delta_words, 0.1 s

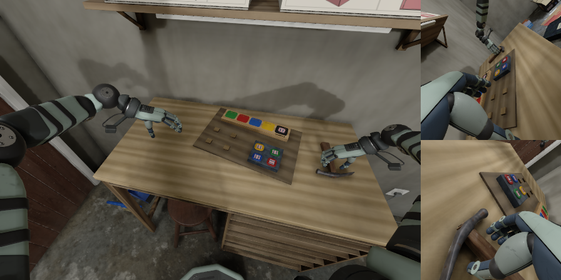R 476 565 373, -1 100 -1, -98 0 21, 50, tips 13 8 105, 17 71 106, 3 71 106, -11 72 102. L -153 426 416, 28 96 2, -96 28 -4, 81, tips 12 10 103, 18 -90 104, 3 -90 105, -11 -90 102. Base. Head -8 48. Camera 589, 0 75 67, 100 0 0

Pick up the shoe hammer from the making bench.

R down 10 tipaway 0 open 1t500500500i500500500m500500500r500500500 L right 0 tipaway 0t500500500i500500500m500500500r500500500 B500500500
